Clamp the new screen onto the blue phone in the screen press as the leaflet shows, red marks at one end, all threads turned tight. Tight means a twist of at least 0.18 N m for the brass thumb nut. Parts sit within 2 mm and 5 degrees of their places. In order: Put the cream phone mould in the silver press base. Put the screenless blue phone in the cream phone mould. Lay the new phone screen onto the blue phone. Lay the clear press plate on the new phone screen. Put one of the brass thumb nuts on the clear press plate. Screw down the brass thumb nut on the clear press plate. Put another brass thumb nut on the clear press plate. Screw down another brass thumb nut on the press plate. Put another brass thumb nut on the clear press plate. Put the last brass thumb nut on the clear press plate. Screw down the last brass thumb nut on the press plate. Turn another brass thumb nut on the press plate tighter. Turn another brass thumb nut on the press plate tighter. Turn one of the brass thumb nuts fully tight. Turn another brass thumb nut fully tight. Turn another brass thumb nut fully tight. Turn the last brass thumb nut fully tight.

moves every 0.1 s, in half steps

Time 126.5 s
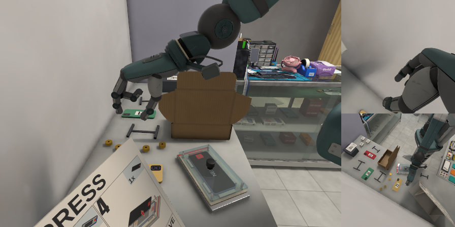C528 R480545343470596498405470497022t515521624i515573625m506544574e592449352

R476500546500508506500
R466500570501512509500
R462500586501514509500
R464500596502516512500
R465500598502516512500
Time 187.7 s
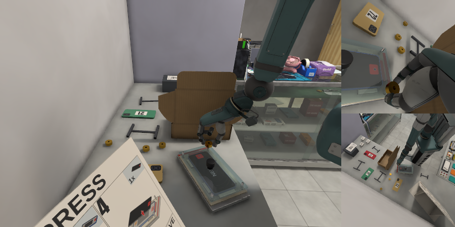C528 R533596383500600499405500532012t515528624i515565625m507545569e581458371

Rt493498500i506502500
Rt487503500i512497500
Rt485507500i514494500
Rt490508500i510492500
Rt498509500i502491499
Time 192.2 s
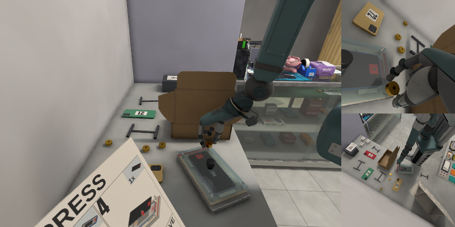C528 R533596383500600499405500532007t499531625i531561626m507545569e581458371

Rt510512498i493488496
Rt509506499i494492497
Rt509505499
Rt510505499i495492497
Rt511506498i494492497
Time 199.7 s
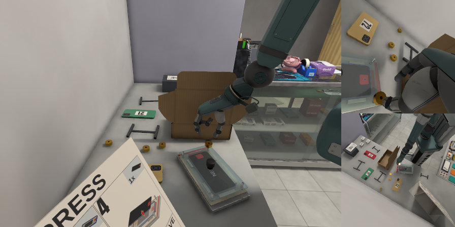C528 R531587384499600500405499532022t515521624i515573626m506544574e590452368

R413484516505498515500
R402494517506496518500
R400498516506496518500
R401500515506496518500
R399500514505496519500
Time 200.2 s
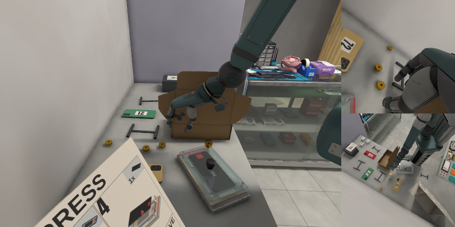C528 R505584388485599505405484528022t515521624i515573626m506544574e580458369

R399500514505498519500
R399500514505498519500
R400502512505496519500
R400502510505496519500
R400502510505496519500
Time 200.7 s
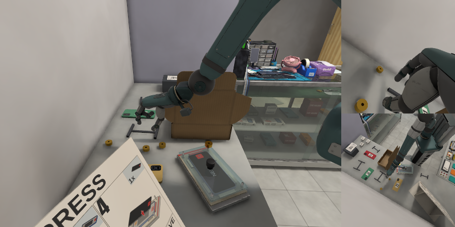C528 R478584392469595508409468525022t515521624i515573626m506544574e569470371

R403500509506496518500
R412500509504498517500
R424500505505498515500
R445500503504498512500
R462500502
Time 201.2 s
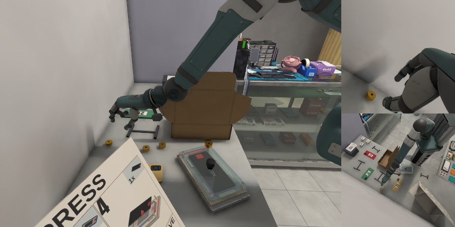C528 R456584394457590511413456521022t515521624i515573626m506544574e560482372

R482500501500500504500
R496500500
hold
hold
R492508503499500493500
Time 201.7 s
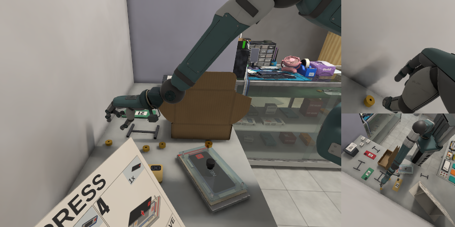C528 R454584394455589511414454521022t515521624i515573626m506544574e559484372

R487516505497500486500
R483522504495500481500
R483524504494500478500
R481524505495500476500
R481526505495500476500
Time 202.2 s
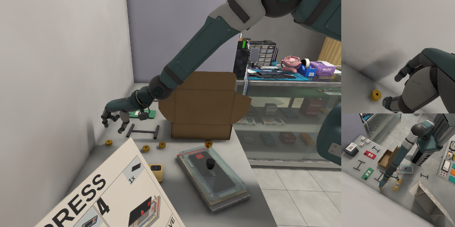C528 R450589394469595508408468523022t515521624i515573626m506544574e557490372

R481526505494500478500
R481526505494500478500
R481528505494500478500
R481530505494500478500
R482538506496500479500
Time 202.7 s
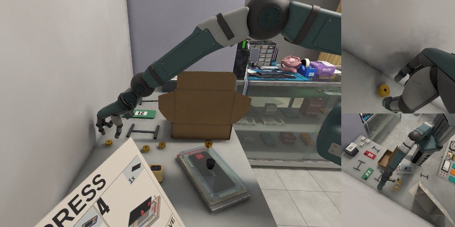C528 R445597396492600502403492524022t515521624i515573626m506544574e552502373

R485542505496500483500
R492538503498500490500
R497528501
R500516500
hold
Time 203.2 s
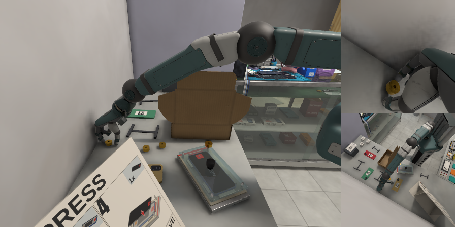C528 R444605396500600500403500524022t515521624i515573626m506544574e550515374

hold
hold
Rt500505500i500495500
hold
Rt500505500i500494500
Rt500504500i500494500
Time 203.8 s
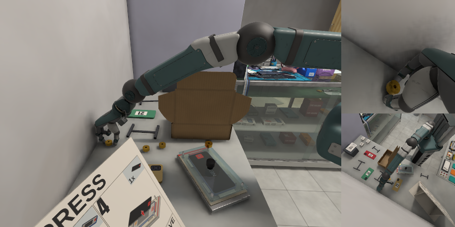C528 R444606396500600500403500524015t515525624i516569626m506544574e550515374

Rt500504500i500494500
Rt500504500i500494500
Rt500501500i500498500
Rt500504499i500494498
Rt500509497i501490496m500500497
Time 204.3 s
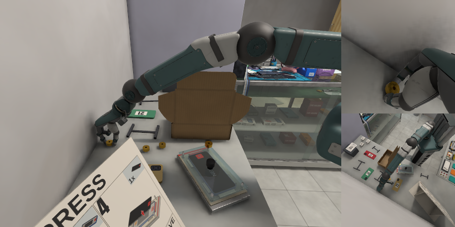C528 R444606396500600500403500524011t515528625i515564626m506544574e550515374

Rt501514496i502487495
Ri502488496m500500497
Rm500500497
R502494501m500500497
R500472500m500500497
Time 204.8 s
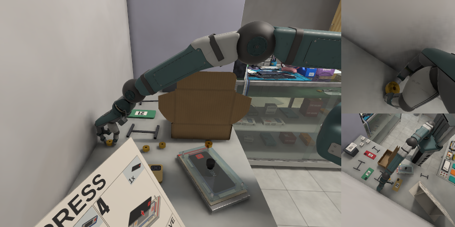C528 R444605396500600500403500524010t515528624i515562625m506544569e550515374

R501444498
R510424487m500500497
R523420471500496500500
R542440446500494500500
R560468425501490498500m500500497
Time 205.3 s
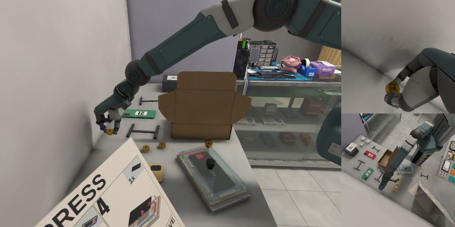C528 R450589388499600500402499521010t515528624i515562625m506544566e554496371

R570488417501488498500
R574496416501490498500
R578500418498490499500
R579500420498490499500
R582500424501488498500
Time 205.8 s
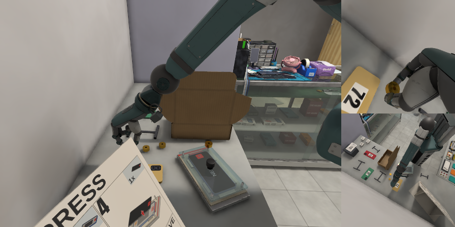C528 R470588367499600500401499511010t515528624i515562625m506544563e562476362

R584500425501488498500
R587500428499488497500
R590500431499488497500
R592500435499488497500
R593500439500488500500
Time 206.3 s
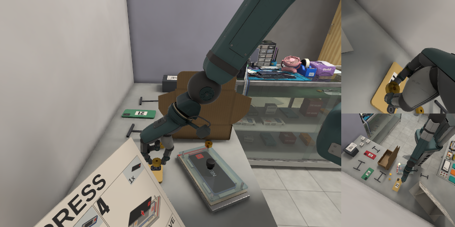C528 R493588350500600500400500500010t515528624i515562625m506544563e572464354

R596500443500488500500
R597500445498488499500
R599502450499488497500
R599504455499488497500
R590512462500490500500
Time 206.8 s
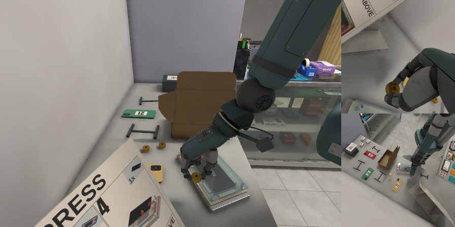C528 R519588338500600500401500489010t515528624i515562625m506544563e582456349

R575520471500492500500
R549528482499494497500
R524530490
R507520494
R501506498
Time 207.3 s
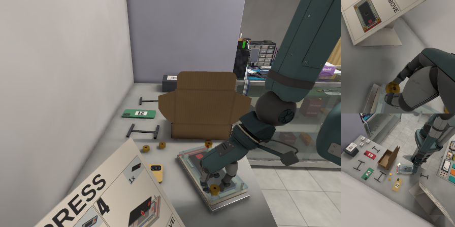C528 R528594335500600500401500486010t515528624i515562625m506544563e580457346

hold
hold
R498504499
R496508498
R498510499499498502500
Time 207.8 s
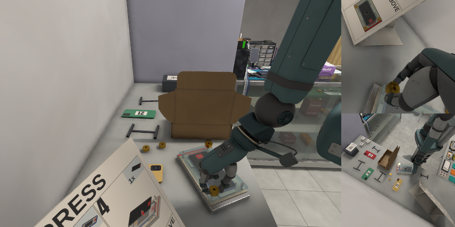C528 R527595334500600500401500486010t515528624i515562625m506544563e580458346

R500508500
R500504500500500500500
hold
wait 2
R502500501
hold
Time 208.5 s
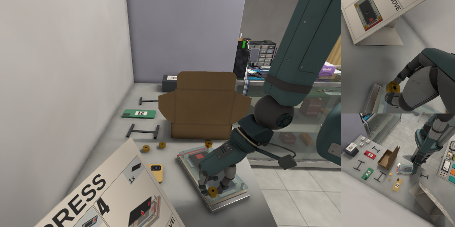C528 R527596334500600500401500485009t515529624i515563625m506544563e578459346

Rt501505499i501495499m500500501
Rt500496500i500504500m500500502
Rt498495500i501504500m500500503
Rt493497500i506502500m500500503
Rt488502500i512498500m500500503
Rt486506500i514494500
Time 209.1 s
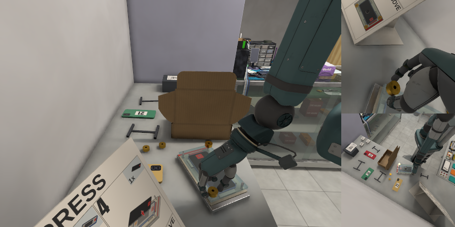C528 R527596334500600500401500485014t509526624i521567625m506544567e578459346

Rt490508500i509493500m500500502
Rt498509500i502492499
Rt506511499i496489497
Rt509512498i493488496m500500501
Rt510506499i495491497
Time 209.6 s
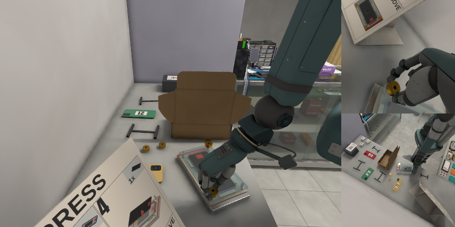C528 R527596334500600500401500485000t503536624i528558625m506544569e578459346

Ri495492497
Rt510506499i495492497
Rt510506498i494492496
Rt511507498i494491497
Rt511508497i493491496m500500501
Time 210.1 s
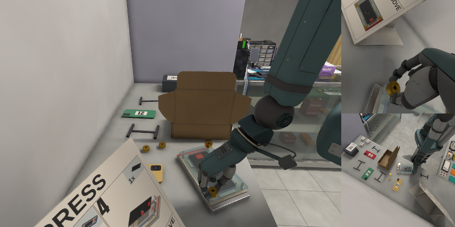C528 R527596334500600500401500485006t507532624i523562625m506544569e578459346

Rt511509497
Rt510511496i495489496
Rt509512496
Rt503499500i497501500
Rt502496500i499504500
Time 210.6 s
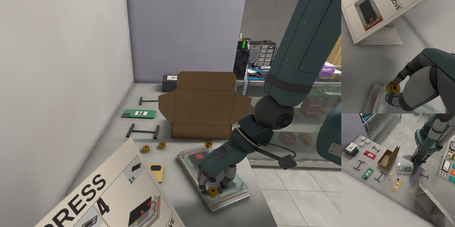C528 R527596334500600500401500485010t515529624i516564625m506544570e578459346

Rt500495500i500504500
Rt496497500i504502500
Rt490501500i510499500
Rt486505500i513495500
Rt487507500i512493500
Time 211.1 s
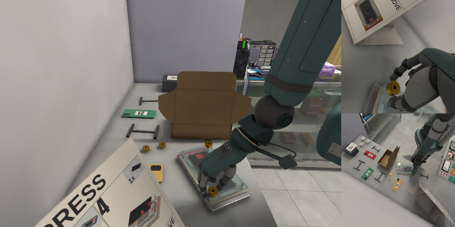C528 R527596334500600500401500485011t503528624i527565626m506544570e578459346

Rt495508500i505492499
Rt503511499i498490498
Rt509512499i494488497
Rt511508499i494490497
hold
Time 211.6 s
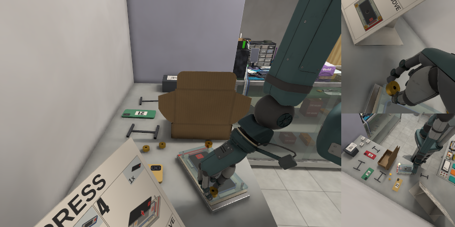C528 R527596334500600500401500485001t503535624i528558625m506544570e578459346

Ri494492497
Rt510507498i494492496
Rt511507498i494492496
Rt512508497i494491496
Rt512509497i494490496
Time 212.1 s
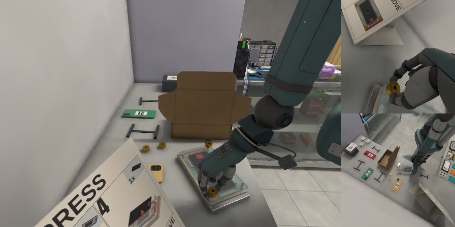C528 R527596334500600500401500485007t508531624i522562625m506544570e578459346

Ri494489496
Rt509511496
Rt504500500i497500500
Rt503498500i499502500
Rt502496500i500504500
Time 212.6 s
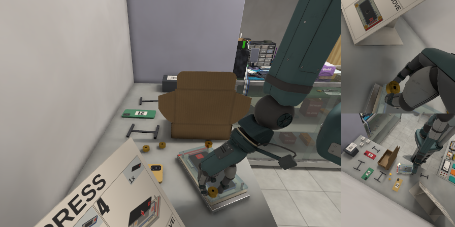C528 R527596334500600500401500485012t515527625i515566626m506544570e578459346

Rt499497499i502503499
Rt492499499i507500499
Rt487503500i512496500
Rt486507500i513493500
Rt491508500i508493500
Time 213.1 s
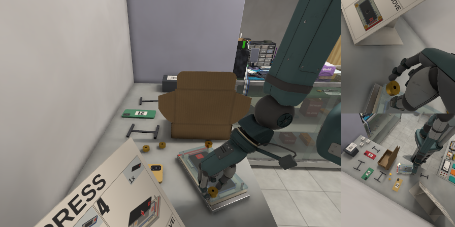C528 R527596334500600500401500485011t503528624i527564625m506544570e578459346

Rt500510500i501491499
Rt507511499i495489498
Rt510512499i494488497
Rt510507499i494491497
hold
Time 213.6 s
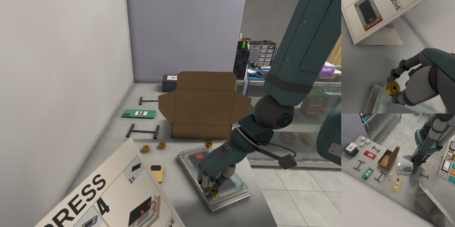C528 R527596334500600500401500485001t503535624i528559626m506544570e578459346

Rt510506498i494491496
Rt511507498i494491496
Rt512508498i494491496
Rt512509497i494491496
Rt511510497i494490496
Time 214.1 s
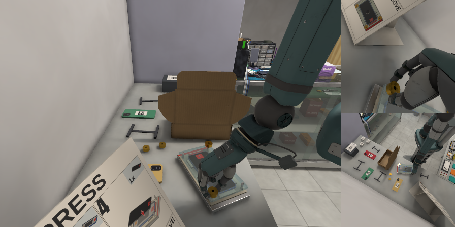C528 R527596334500600500401500485008t509531624i521563626m506544570e578459346

Rt510511496
Rt509512496i497488496
Rt504499500i498501500
Rt502496500i499504500
Rt500496500i501504500
